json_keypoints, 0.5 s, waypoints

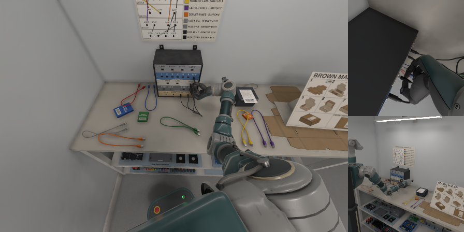R 622 -337 125, 66 71 26, 15 22 -96, 0, tips 18 35 107, 19 54 109, 6 45 63, -10 43 56, -22 42 51. Base. Camera 120 -32 633, 53 -21 -82, -37 -93 0
{"arm": {"points": [543.2, -421.1, 93.6, 620.7, -338.7, 134.9, 623.7, -334.3, 115.6], "thumb": [17.7, 34.8, 106.7], "index": [19.2, 54.4, 108.7], "middle": [6.2, 45.1, 62.7], "ring": [-10.3, 43.4, 55.7], "little": [-22.0, 42.0, 51.1]}, "base": [0.0, 0.0, 0.000]}

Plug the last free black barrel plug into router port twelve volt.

{"arm": {"points": [544.9, -422.7, 95.3, 623.1, -340.4, 135.3, 625.8, -335.9, 115.8], "thumb": [19.4, 42.3, 102.7], "index": [20.6, 46.9, 103.6], "middle": [6.1, 45.1, 62.7], "ring": [-10.7, 42.7, 55.8], "little": [-21.6, 42.0, 51.2]}, "base": [0.0, 0.1, 0.000]}
